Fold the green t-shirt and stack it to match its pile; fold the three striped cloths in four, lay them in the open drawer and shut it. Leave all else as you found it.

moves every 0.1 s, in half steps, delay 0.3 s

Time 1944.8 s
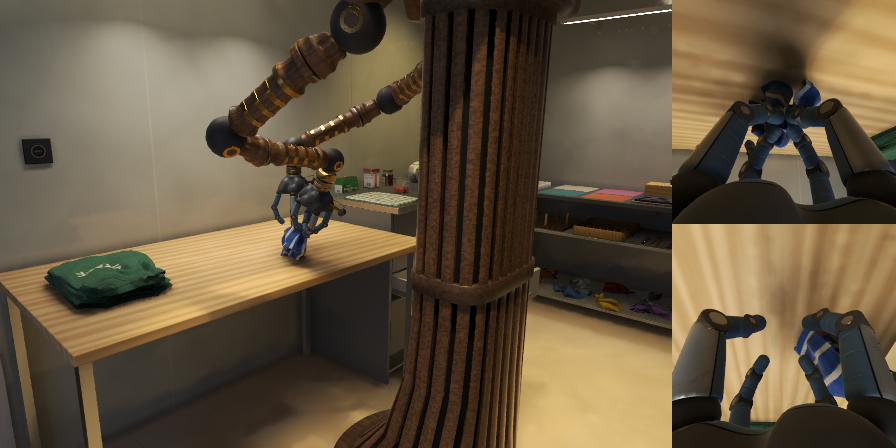C514 R459604705500600500502500400076t500452679i548500679m500548679r452500679e554488717 L473605659465591524514530406010t500515673i512500673m500485673r486501673e428517568

hold
L501498498
hold
hold
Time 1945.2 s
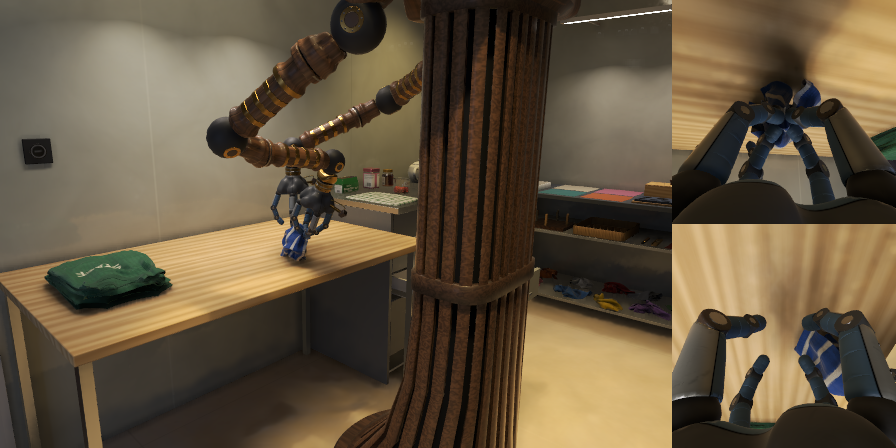C514 R459604705500600500502500400076t500452679i548500679m500548679r452500679e553489717 L473605659465591524514530406010t500515673i512500673m500485673r486501673e429518568

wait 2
R504500491498500499500 L506504492500500503500
R506502485498500496500t500501500i499500500m500499500r501500500 L510512485502500504500
R507504483498500496500 L513514482e503504500
R508502481497500498500 L510514483503500502500
R508502481497500498500 L512514484502502504500
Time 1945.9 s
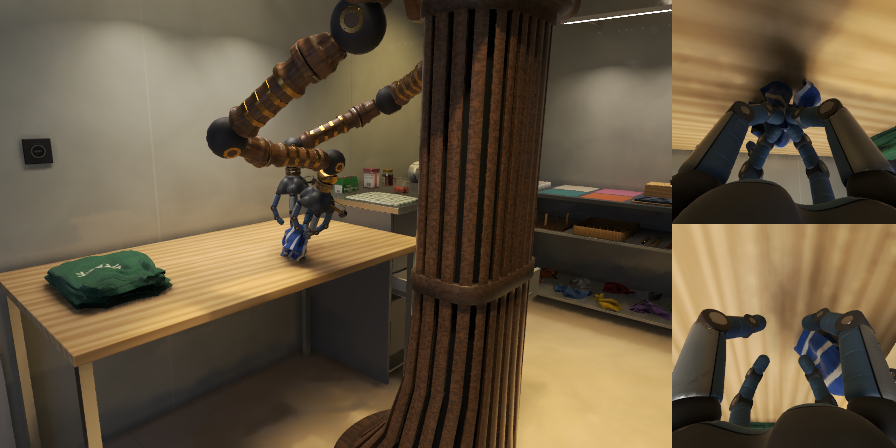C514 R459604704500600500502500400076t500452679i548500679m500548679r452500679e553489717 L474605659465591523514530406010t500515673i512500673m500485673r486501673e429518568

R507504483t500501500i499500500m500499500r501500500 L512514484
R507504483497500498500 L512516484500500503500
R507502483 L510516483503500502500
R507502483498500496500 L510514483503500502500
